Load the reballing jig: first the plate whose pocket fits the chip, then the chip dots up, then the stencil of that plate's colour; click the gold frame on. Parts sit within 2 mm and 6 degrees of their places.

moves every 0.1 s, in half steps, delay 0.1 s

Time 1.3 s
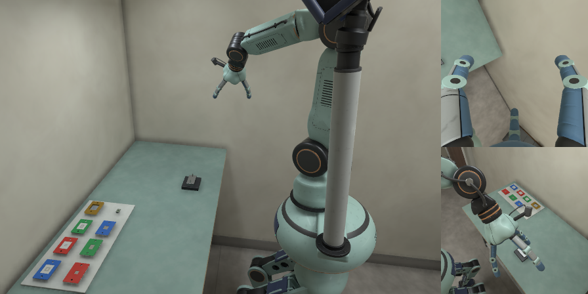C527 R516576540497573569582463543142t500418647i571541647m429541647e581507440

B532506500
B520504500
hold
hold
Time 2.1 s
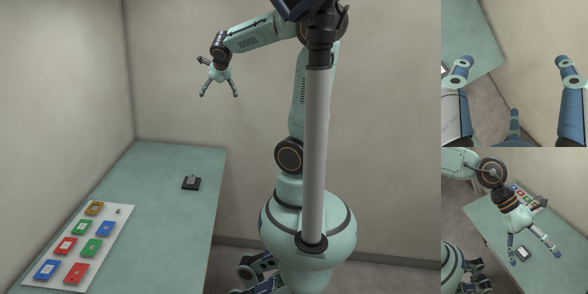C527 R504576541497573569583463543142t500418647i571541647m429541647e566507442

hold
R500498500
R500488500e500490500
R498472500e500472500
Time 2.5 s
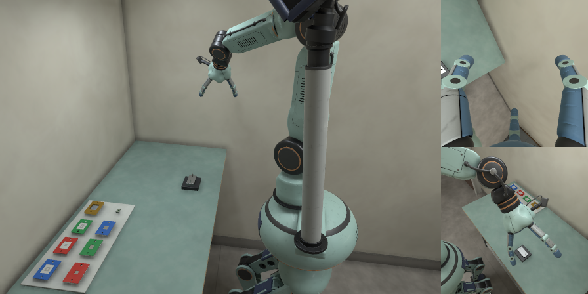C527 R504576541497573569583463543142t500418647i571541647m429541647e566507442

R498456500e502458500
R496448502500500502500e502454500
R498450502e502454500
R500456500e500454502
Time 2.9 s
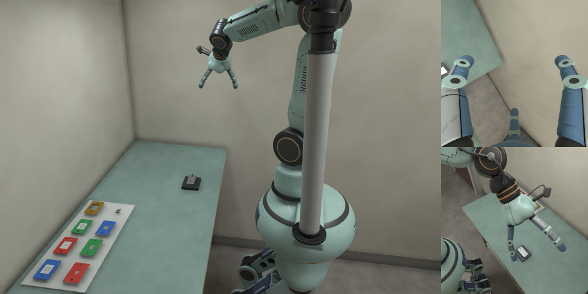C527 R504567541496572569583464543142t500418647i571541647m429541647e567500442

R502470500500500498500e498456504
R502486500e496462506
R500500500
R502506498
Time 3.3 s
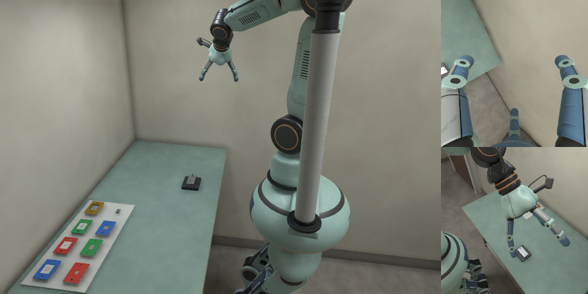C527 R503560541497572569583463543142t500418647i571541647m429541647e567490442

hold
hold
R496498498t500501500i499500500m501500500
R487508489496496498500t500512500i490494500m510494500
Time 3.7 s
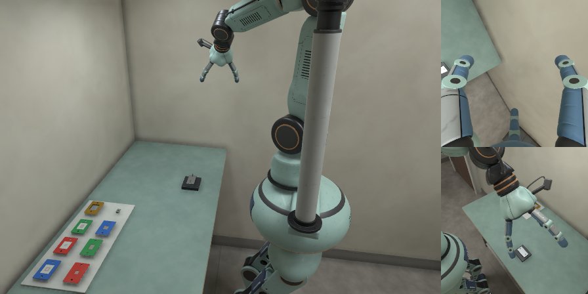C527 R504560541497572569583463543142t500418647i571541647m429541647e567490442

R481518473494492496500
R470530454492488496500t500511500i491495500m509495500
R459542440488484497500t500507499i491495499m509495499
R448550429484478493500t500506500i491495500m509495500
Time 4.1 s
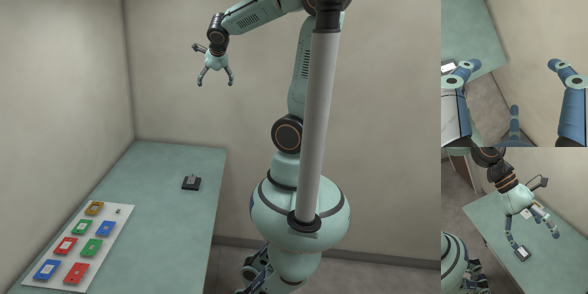C527 R500564535495575566580463548125t500430647i561535647m439535647e567490443

R444556419482476491500t500505500i491495500m509495500
R442560415482476491500t500506500i490494500m510494500
R442560415482476491500t500507500i490494500m510494500
R440560415481476489500t500508500i490494500m510494500
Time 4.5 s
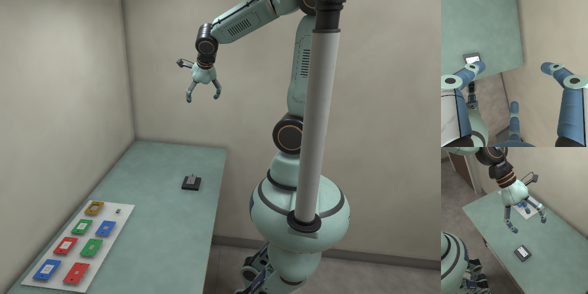C527 R486578516489584553566466567101t500438647i549528647m451528647e564490447

R440560415483476487500t500508500i490494500m510494500
R440560415485476487500t500508500i490494500m510494500
R440562415485478487500t500508500i496498500m504498500
R440562415485480489500t500508500i496498500m504498500
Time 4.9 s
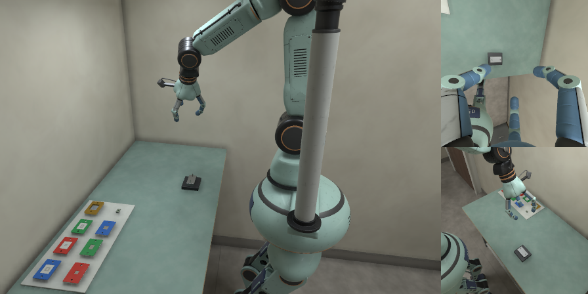C527 R473592497490590542550468581077t500448647i537521647m463521647e552490452

R438562415485480489500t500511500
R440560415485482489500t500510498i485491496m515491496
R439562413487482489500t500504500i499499500m501499500
R440562415489482491500t500511498i488493497m512493497
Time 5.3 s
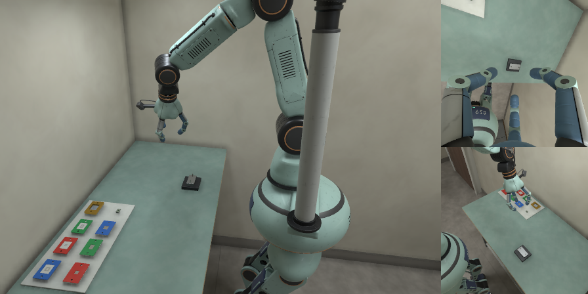C527 R461603481493594533537472589064t500458647i533519646m467519646e535495453

R440560415489484491500t500500501i506504502m494504502
R439562413490486493500i505503501m495503501
R440562415490488495500
R440562415490488495500
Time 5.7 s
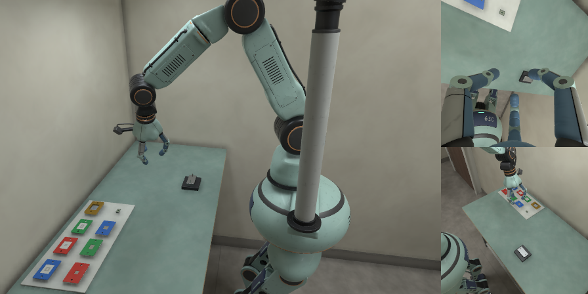C527 R446619459498597525522476595060t500461647i532519647m468519647e517503449

R440560417490488497500
R440560417490490499500
R440560417490492501500
R439562413490492501500
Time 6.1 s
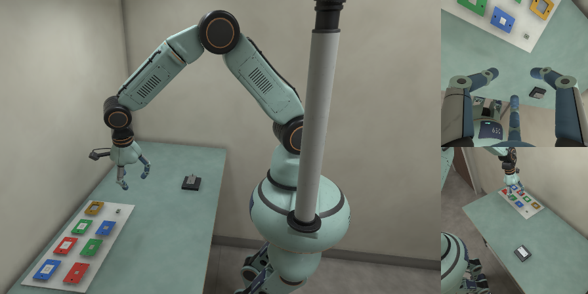C527 R435630443499598519515481597064t500460647i534520647m466520647e501515442

R440562415490492503500
R440562417490492503500
R442564415488492505500
R444572421488494505500
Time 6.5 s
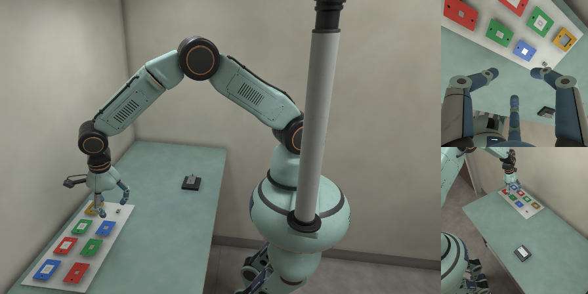C527 R421643425498599513509488599064t500460647i534520647m466520647e489530434

R450576430490496503500
R466572454490500501500
R481562477490504499500
R490542495492504498500
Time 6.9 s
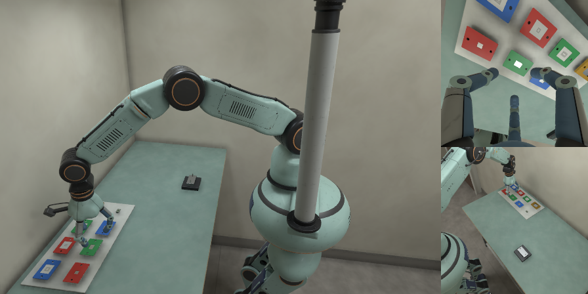C527 R411661409498600505507496600064t500460647i534520647m466520647e481548427

R496526500494504498500
R498514500496504498500
R498506500496502498500
hold
